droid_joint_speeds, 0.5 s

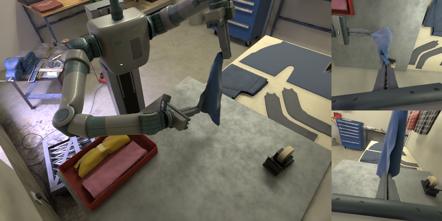R joints 80 31 -73 83 -48 56 -62, 671 37 217, -9 91 -40, 99 12 6, 2. L joints 125 24 -89 77 -81 102 -103, 686 149 450, 36 5 -93, -39 92 -10, 3. Torso joints 658. Base. Camera 1130 -391 887, -58 35 -73, 56 83 -5

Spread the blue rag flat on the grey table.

[0.21, 0.02, -0.10, 0.00, -0.15, 0.09, 0.14, 1.00, 0.00, 0.05, -0.01, 0.04, -0.01, -0.02, 0.32, 0.99, 0.000, 0.000, 0.000, 0.000]
